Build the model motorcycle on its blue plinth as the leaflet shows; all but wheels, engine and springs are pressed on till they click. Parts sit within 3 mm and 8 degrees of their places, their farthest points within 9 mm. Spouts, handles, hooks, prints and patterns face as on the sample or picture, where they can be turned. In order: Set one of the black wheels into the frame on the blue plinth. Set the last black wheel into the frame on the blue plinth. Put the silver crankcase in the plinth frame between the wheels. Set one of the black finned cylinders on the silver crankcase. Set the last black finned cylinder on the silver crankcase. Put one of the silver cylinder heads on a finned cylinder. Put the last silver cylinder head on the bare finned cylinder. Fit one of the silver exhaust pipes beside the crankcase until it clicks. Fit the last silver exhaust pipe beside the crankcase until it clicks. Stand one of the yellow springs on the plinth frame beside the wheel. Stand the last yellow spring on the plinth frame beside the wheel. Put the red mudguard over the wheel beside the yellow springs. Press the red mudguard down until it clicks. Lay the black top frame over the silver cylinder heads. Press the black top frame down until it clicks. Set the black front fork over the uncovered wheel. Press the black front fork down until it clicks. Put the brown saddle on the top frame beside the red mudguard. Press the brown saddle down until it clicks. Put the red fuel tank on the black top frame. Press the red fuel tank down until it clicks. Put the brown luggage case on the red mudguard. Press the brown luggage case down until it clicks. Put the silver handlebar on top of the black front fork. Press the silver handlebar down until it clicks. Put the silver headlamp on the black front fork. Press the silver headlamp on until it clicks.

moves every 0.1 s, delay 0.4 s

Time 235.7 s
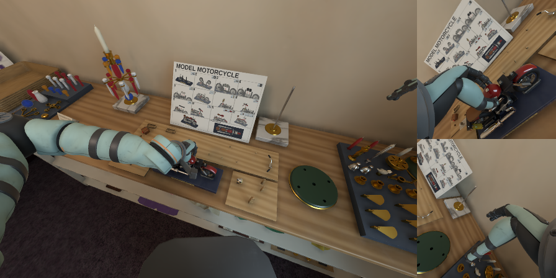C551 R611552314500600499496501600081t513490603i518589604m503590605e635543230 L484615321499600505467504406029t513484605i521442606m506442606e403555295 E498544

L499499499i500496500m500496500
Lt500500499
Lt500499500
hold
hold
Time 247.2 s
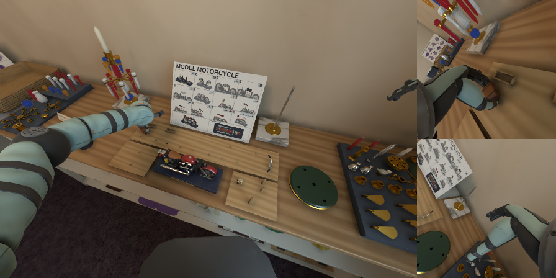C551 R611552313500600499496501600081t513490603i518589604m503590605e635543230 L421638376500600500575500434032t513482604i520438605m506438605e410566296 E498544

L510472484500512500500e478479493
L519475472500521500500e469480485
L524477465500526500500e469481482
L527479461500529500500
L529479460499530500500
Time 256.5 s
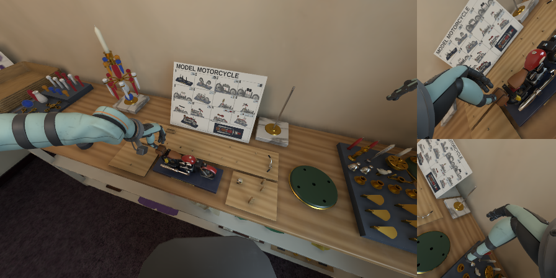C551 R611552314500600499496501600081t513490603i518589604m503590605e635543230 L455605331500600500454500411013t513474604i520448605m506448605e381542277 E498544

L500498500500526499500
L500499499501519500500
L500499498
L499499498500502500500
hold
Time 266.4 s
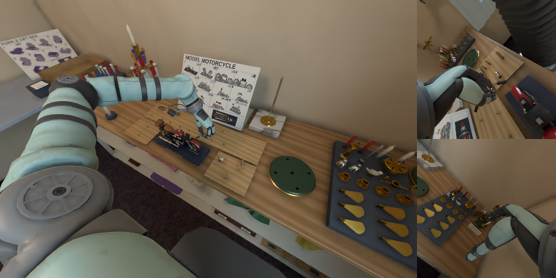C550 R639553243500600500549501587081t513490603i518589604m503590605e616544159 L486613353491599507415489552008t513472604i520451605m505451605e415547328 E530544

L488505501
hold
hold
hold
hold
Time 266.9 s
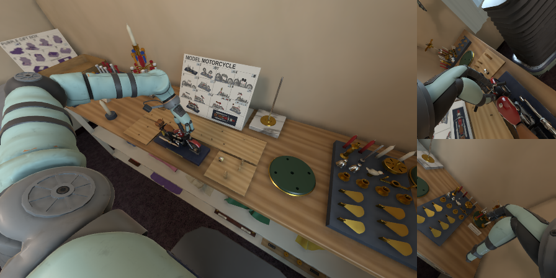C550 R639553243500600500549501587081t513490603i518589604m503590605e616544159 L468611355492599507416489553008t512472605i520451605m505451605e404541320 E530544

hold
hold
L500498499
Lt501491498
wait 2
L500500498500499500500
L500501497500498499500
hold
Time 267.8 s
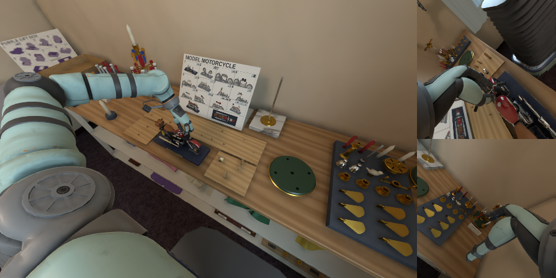C550 R639553243500600500549501587081t513490603i518589604m503590605e616544159 L468611355491599507416489553008t512472605i520451605m505451605e403540320 E530544

hold
hold
L500502499501500501500
L500505499
L500504499
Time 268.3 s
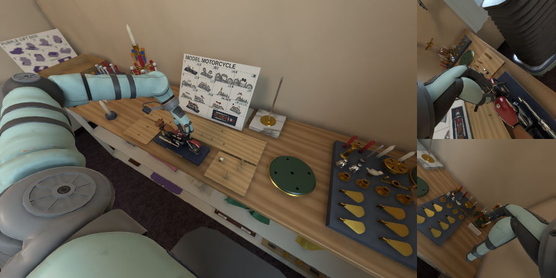C550 R639553243500600500549501587081t513490603i518589604m503590605e616544159 L468611354492599507415490551008t512472605i520451605m505451605e403540320 E530544

hold
L499500500
hold
Lt501494498m500503499
Lt500498500i500501500m500501500
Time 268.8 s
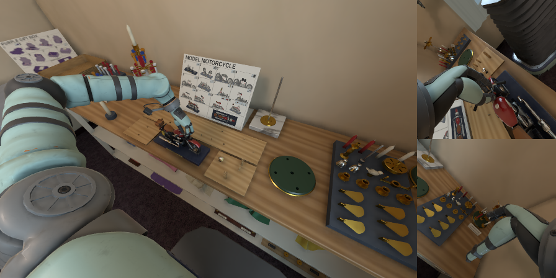C550 R639553243500600500549501587081t513490603i518589604m503590605e616544159 L468613354491599507415489551008t512471605i520451605m505451605e403541320 E530544

Lt500501500i500499500m500499500
Lt500502500i500499500
Lt500503500i500498500m500498500
Lt500504500m500498499
Li500498499
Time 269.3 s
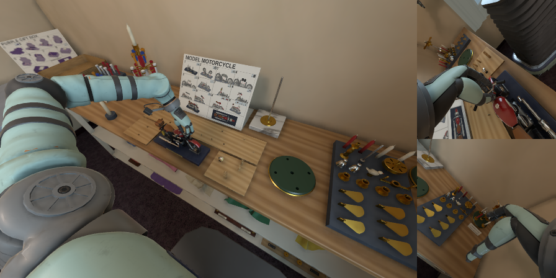C550 R639553243500600500549501587081t513490603i518589604m503590605e616544159 L468613354491599507415489551008t512471605i520450606m505450606e403541320 E530544

Lt499505501m500499500
Lt499505501i500499500
Lt499506501
Lt499506501
L499494500t499507501
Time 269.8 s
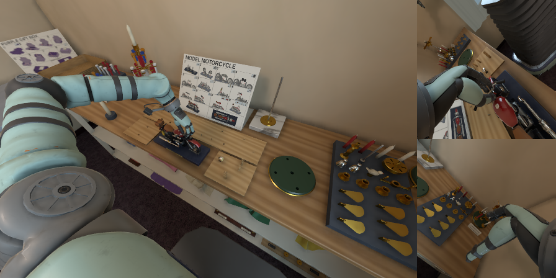C550 R639553243500600500549501587081t513490603i518589604m503590605e616544159 L468613354491599507415489551012t513472604i520448605m505448605e403541320 E530544

L498489500
L499487499501500500500
L500488499t501499500
L499492499t501497500
Lt501496500
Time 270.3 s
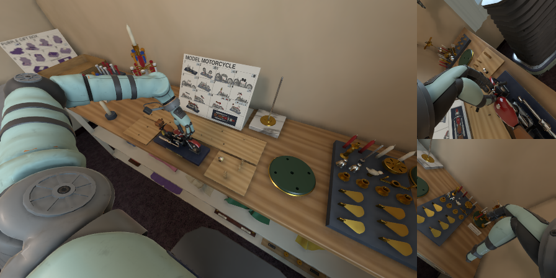C550 R639553243500600500549501587081t513490603i518589604m503590605e616544159 L468611354491599507415489551017t512476605i520447605m505447605e403541320 E530544

hold
hold
L499500500497500498500t500496500i500503500m500503500
L499501500495500495500t500494500i500506500m500505500
L499501500495500494500m500505500
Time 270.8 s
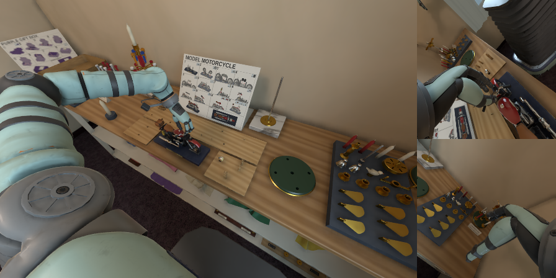C550 R639553243500600500549501587081t513490603i518589604m503590605e616544159 L468608354491599508415488551016t512475605i520447605m505447605e402539319 E530544

L499502500496499494500t501492498i499504499m500503499
L499505500t500498500i500502500m500502500
L499508499499500499500
L500508499
L500508500t500501500
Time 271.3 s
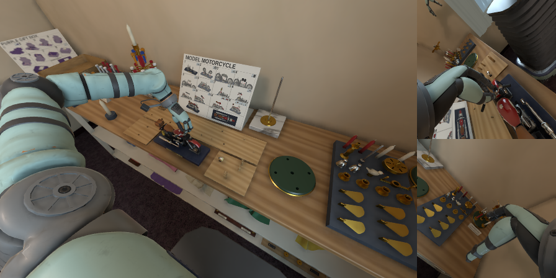C550 R639553243500600500549501587081t513490603i518589604m503590605e616544159 L468608354497600502414496552006t513470605i520452606m505451605e402540319 E530544

L499512500
L499515501
L499515501i500499500m501498501
hold
hold
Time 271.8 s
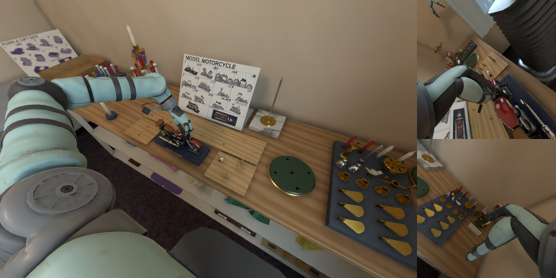C550 R639553243500600500549500587081t513490603i518589604m503590605e616544160 L468612355500600500414500551002t513468605i520454606m505454605e403543321 E530544

L499506500501501503500
L500498499503501505500
L500491499504500505500i499500499
L499485498505499505500m500499501
L499487496m499500500
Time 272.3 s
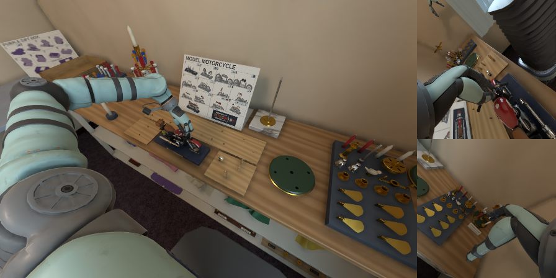C550 R639553244500600500549500587081t513490603i518589604m503590605e616544161 L468612356499600501414499551002t513468604i520453606m506454604e403543322 E530544

Li500500501m500501500
Li501500501
hold
hold
hold
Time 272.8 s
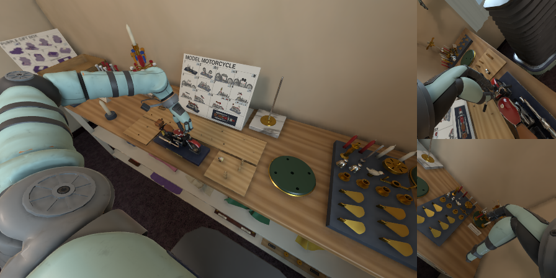C550 R639553243500600500549501587081t513490603i518589604m503590605e616544159 L468608354491599508414488550003t513469605i519453605m505452606e402539319 E530544

L510498495500492500500
L521499489499482499500
L529500485499475498500e502496500
L532501485499471498500e504496501
L529501486499475498500e505496503
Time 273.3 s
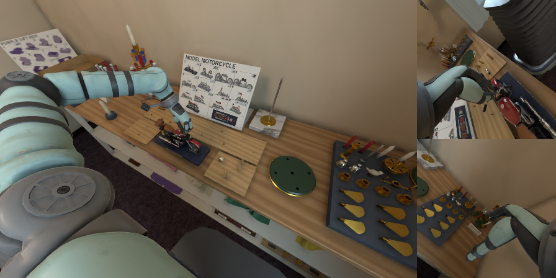C550 R639553243500600500549501587081t513490603i518589604m503590605e616544159 L469608354491599507413488549003t513469605i520453606m506453606e402539319 E530544

L522501489500481498500e505499504
L512499494500489498500
hold
hold
hold
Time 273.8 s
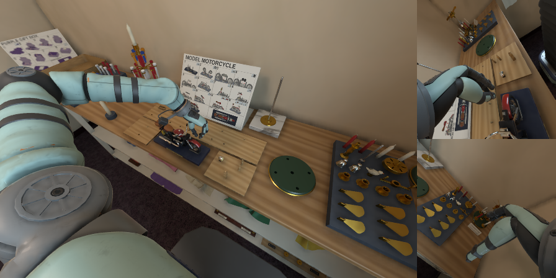C550 R639553243500600500549501587081t513490603i518589604m503590605e616544159 L484609347491600502401491506003t513469605i520453606m506453606e403537320 E530544

hold
hold
hold
L499500500
hold
hold
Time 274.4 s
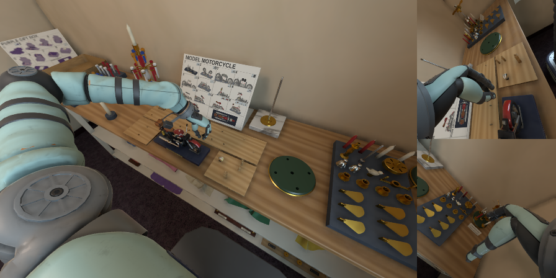C550 R639553243500600500549501587081t513490603i518589604m503590605e616544159 L486609346492600501400492500003t513469605i520453606m506453606e404537320 E530544

hold
Lt500501500i500498500m499500499
Lt500509502i500488503m499506494
Lt499524502i498474502m499513479
Lt500534500i496466499m500511466
Lt500532497i493471496m501503467
Li495483496m501498481
Lt500510497i496493497
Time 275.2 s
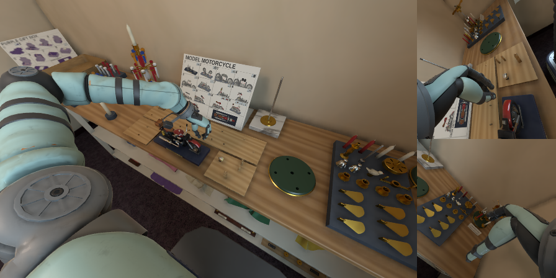C550 R639553243500600500549501587081t513490603i518589604m503590605e616544159 L486609346492600501400492500006t513471605i520449607m505455604e404538320 E530544

Lm500499497
hold
hold
L505506497500490500500t500491501i500505500
L511513494500479499500t500485501i500510500
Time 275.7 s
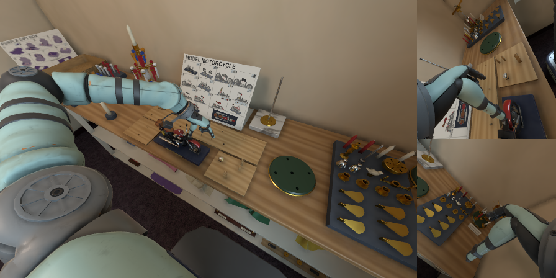C550 R639553243500600500549501587081t513490603i518589604m503590605e616544159 L486609346492600501400492500058t513509604i514412604m505464565e404538320 E530544

L515517492501473498500t500484501i500510500
L516520490501469498500t500487500i500507499
L518521490500468498500t500486500i500508499
L518521491501467497500t500489500i500511500
L518520491502467497500t500496500i500511500
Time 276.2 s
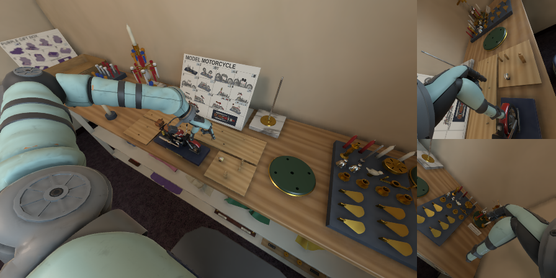C550 R639553243500600500549501587081t513490603i518589604m503590605e616544159 L489612345493600500402493484048t513502604i513420606m505464563e405538321 E530544

L518519492502468497500t500498500i500505500
L515516493502472498500t500498500i500503500
L511513494502479499500t501495499i501507499m500500499
L506507496502488499500t500499500i500502500
Lt500495499i500506499
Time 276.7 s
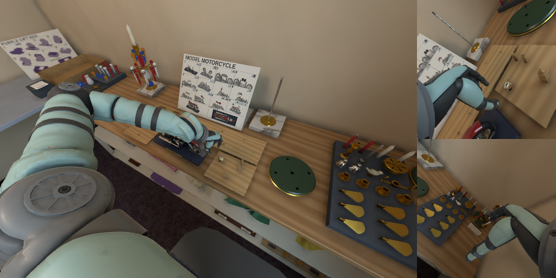C550 R639553243500600500549501587081t513490603i518589604m503590605e616544159 L499624340497600498428496431022t513484604i513436605m505464563e413553327 E530544

Lt500501500i500498500
Li500498500m500500501
L498500499t500502501
L499506500500502501500
L499513500500505501500
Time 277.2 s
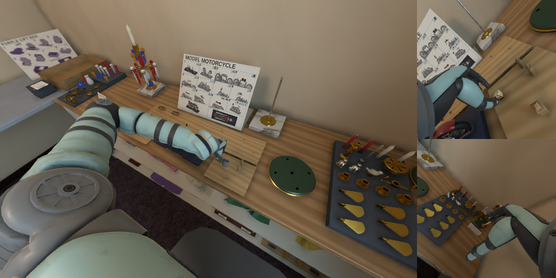C550 R639553243500600500549501587081t513490603i518589604m503590605e616544159 L504630338501600500454500411016t513481604i513442605m505464562e422565329 E530544

L499515500
L499515499
L499512499
L498508499
L499503500
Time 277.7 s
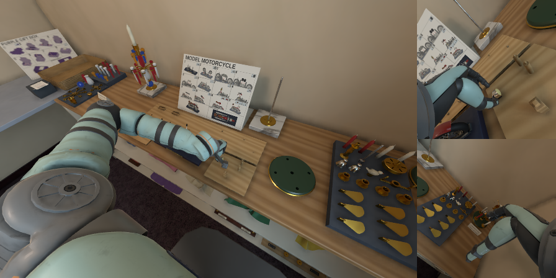C550 R639553243500600500549501587081t513490603i518589604m503590605e616544159 L504634338499600500450500413018t513482605i513440605m505464563e422566329 E530544

hold
hold
Lt500495499i500501500
Lt500493499i500504500
Lt500494500
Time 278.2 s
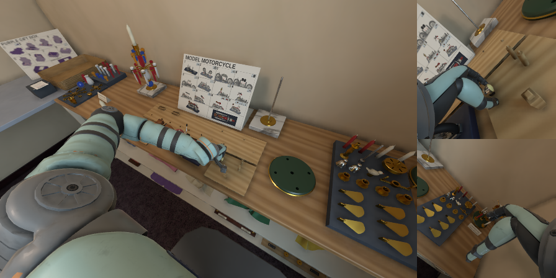C550 R639553243500600500549501587081t513490603i518589604m503590605e616544159 L504640338499600500450500414018t513482605i513440605m505464563e422570328 E530544

Li500504500
Lt500497500i500504500
Lt500496500i500504500
Lt500496500i500504500
Lt500496500i500505500
Lt500496500i500505500
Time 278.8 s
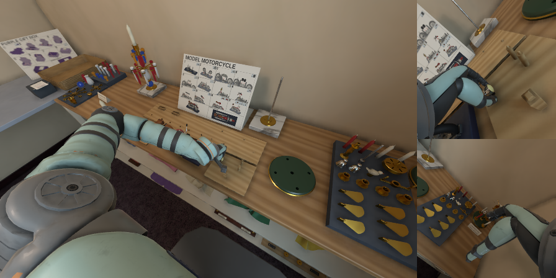C550 R639553243500600500549501587081t513490603i518589604m503590605e616544159 L504640338500600500450500414010t513476604i513443605m505464563e422570328 E530544

Lt500501500i501505500
Lt500501500i501506500
Lt500496499i500504499m500500499
Lt501490497i501506497m500500498
Lt501488497i501507497m500500497
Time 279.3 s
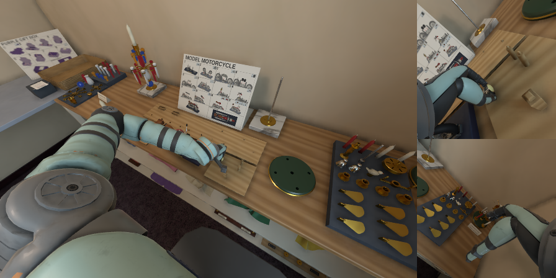C550 R639553243500600500549501587081t513490603i518589604m503590605e616544159 L504640338500600500450500414003t513472605i513449606m505464563e422570328 E530544

hold
Li501508498m500500497
Lt500492497
Li501509497m500500497
hold
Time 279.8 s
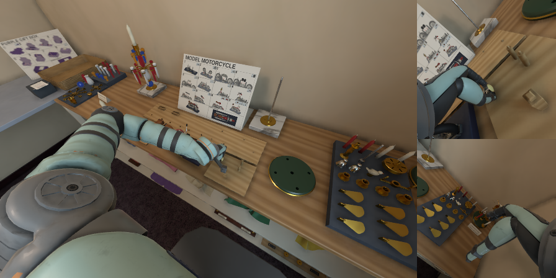C550 R639553243500600500549501587081t513490603i518589604m503590605e616544159 L504640338500600500450500414001t513471604i513451605m505463561e422570328 E530544

L499498499
L498488499m500500497
L497477501e497483504
L493473502
L488472504t501492498m500499498
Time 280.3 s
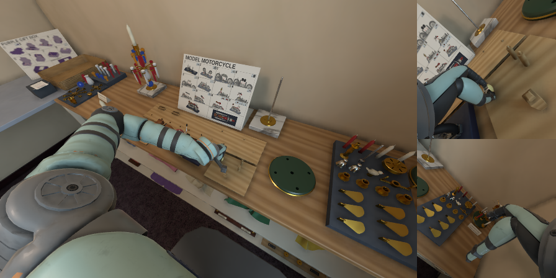C550 R639553243500600500549501587081t513490603i518589604m503590605e616544159 L504640338500600500450500414001t513471604i513451605m505463557e422570328 E530544

L478472509500501499500
L469473513501501498500
R498498499 L464474514501501498500
L462475515501501499500
L462476515501501499500
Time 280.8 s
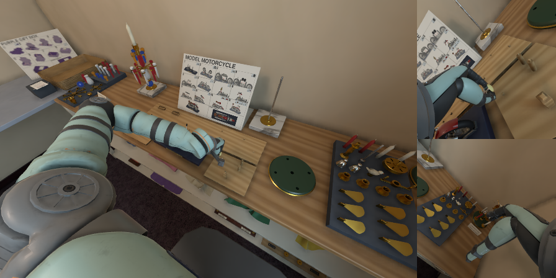C550 R639553243500600500549501587081t513490603i518589604m503590605e616544159 L502630339500600500450500414001t513471604i513451605m506463554e419561329 E530544

L464478515501501499500
L471486512501501499500
L480495508
L489499504
hold
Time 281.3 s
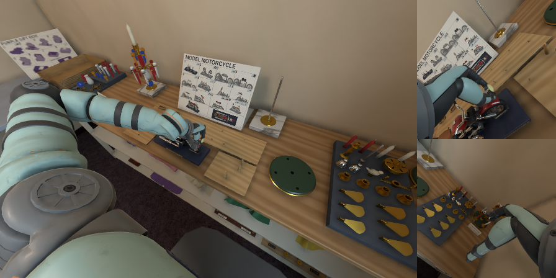C550 R639552243500600500549501587081t513490603i518589604m503590605e616544159 L482615347503600502448503415002t513471604i513451605m506462553e401543318 E530544

Lt502491498i501507498
hold
hold
hold
hold
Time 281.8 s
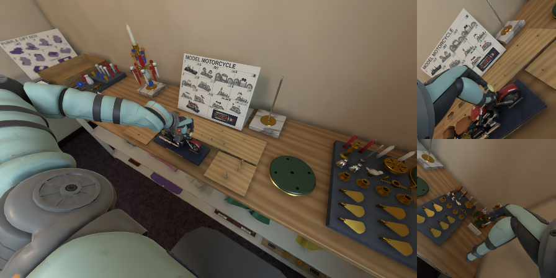C550 R639552243500600500549501587081t513490603i518589604m503590605e616544159 L473612351504600503447504415002t513471604i513451605m506462553e395536312 E530544

L500499499
hold
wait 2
L499501499500500499500
L499504499
L499505499500501499500
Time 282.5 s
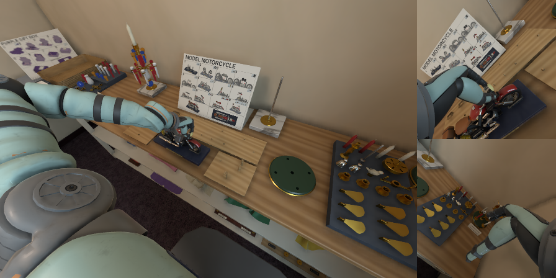C550 R639553243500600500549501587081t513490603i518589604m503590605e616544159 L473612351503600503447504415002t514470605i513450606m506462553e395536312 E530544

L500504499
L500502500
hold
L499499499
hold
Lt500494498i501507498
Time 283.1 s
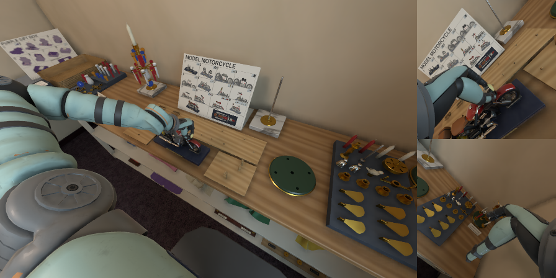C550 R639552243500600500549501587081t513490603i518589604m503590605e616544159 L473614351505600503446505416002t514470605i513450606m506462553e395537312 E530544

Lt500498499i500502499
Lt500501500i500499500
Lt500501500i500499500
Lt501502500i500498500
Lt501502500i500498500
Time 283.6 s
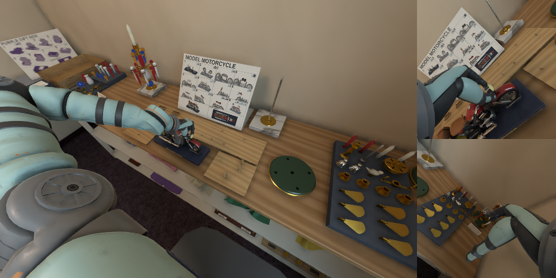C550 R639552243500600500549501587081t513490603i518589604m503590605e616544159 L473615351505600503446505416002t513470605i513450606m506462553e395538312 E530544

Lt500505500i499495500m500500501
Lt499507500i499493500m500500503
Li500495500m500500504
Lm500501506
Lm500500504
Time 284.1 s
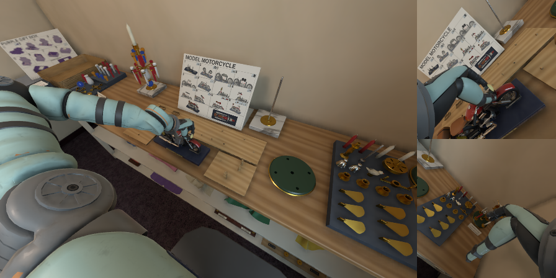C550 R639552243500600500549501587081t513490603i518589604m503590605e616544159 L473615351505600503446505416005t514473605i513448606m506462553e395538312 E530544

Lm500499503
Lm500500502
hold
hold
Lm500500501
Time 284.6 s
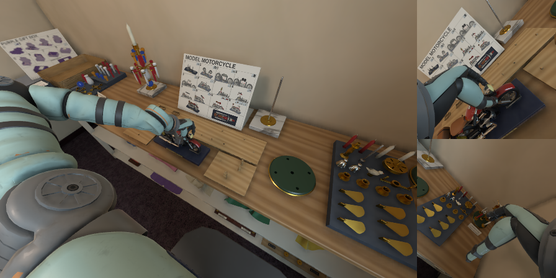C550 R639552243500600500549501587081t513490603i518589604m503590605e616544159 L473615351505600503446505416015t513480605i513441606m506463559e395538312 E530544

hold
Lm500500501
L499497499
L499490499
L500482499
L500478499
L499480499
L500487500
hold
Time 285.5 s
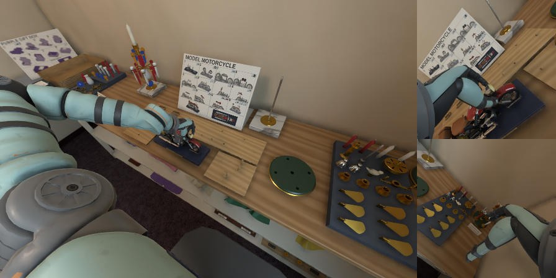C550 R639552243500600500549501587081t513490603i518589604m503590605e616544159 L473613351505600503446505416015t513480605i513441606m506463562e395536311 E530544

hold
L499499499
Lt500497500i500505500
L499499499500499501500t500495500i500507500
L499500499499499501500t500495500i500507500
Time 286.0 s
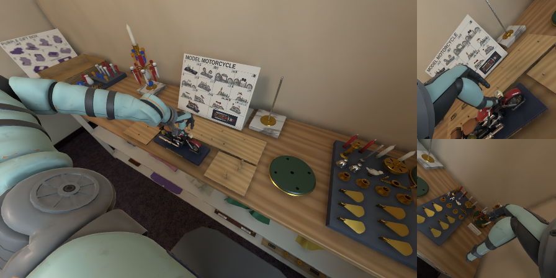C550 R639553243500600500549501587081t513490603i518589604m503590605e616544159 L473605351505600503446505416015t513480605i513441606m506463562e394533310 E530544

L500500500499499501500t500495500i501507500
L500501500499499502500t500495500i501506500
Lt500495500
L499500500500500501500t500495500
L499500500499499502500t500494498i501507497
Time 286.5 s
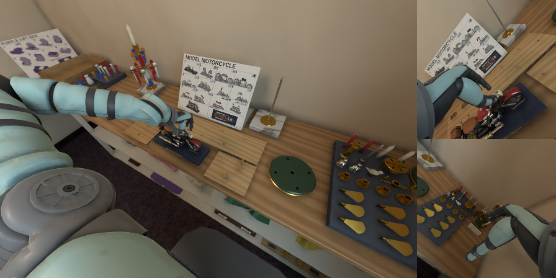C550 R639552243500600500549501587081t513490603i518589604m503590605e616544159 L473606351504600502447503415007t513475605i513448606m506463562e394533310 E530544

L499501499t500498500i500500499
L499504499
L499508499i499497501
L499510500
L499510500
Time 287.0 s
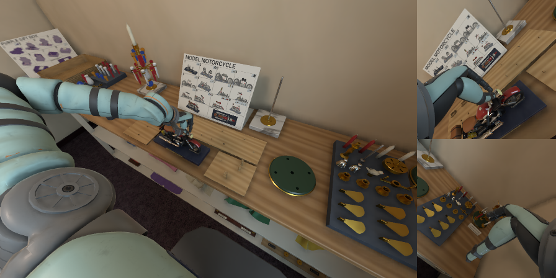C550 R639552243500600500549501587081t513490603i518589604m503590605e616544159 L473607351500600500448500414000t513468604i514456605m506463562e395534311 E530544

L498513499
L497516500
L497515500t500499500
Li500502500
Lt501499500
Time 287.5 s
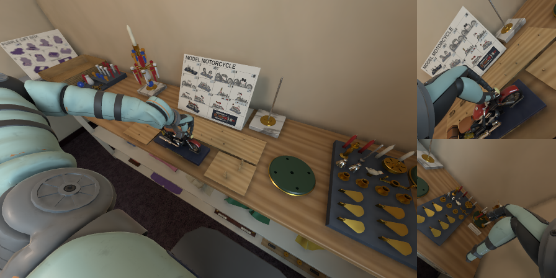C550 R639553243500600500549500587081t513490603i518589604m503590605e616544160 L473610352501600501448501414000t513469605i513452605m506463562e396536313 E530544

Li500503500
L498513500
L499506499499501499500
L499497499500501498500t501498500i501503500
L499490499501501498500i501504499
L500485498501502497500
